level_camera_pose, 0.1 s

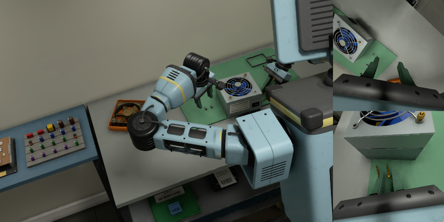R 288 1211 1249, -57 76 -33, -50 0 87, 19. L 14 1043 1056, 9 98 16, -72 17 -67, 52. Base. Camera 1235, -9 71 69, 99 13 0
R572803562443576467450500587019 L504761514509598516428517433052 B500500500

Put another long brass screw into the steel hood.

hold
